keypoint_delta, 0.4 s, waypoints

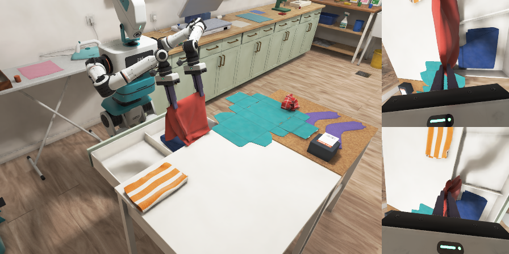R -63 712 1154, 25 93 -26, -69 36 62, 9. L 76 711 1290, 26 93 -25, -66 36 66, 9. Base. Camera 1099, 2 59 81, 100 -3 0

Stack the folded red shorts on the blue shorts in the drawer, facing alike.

R515517534494504505500500500 L515517533501500502495504507
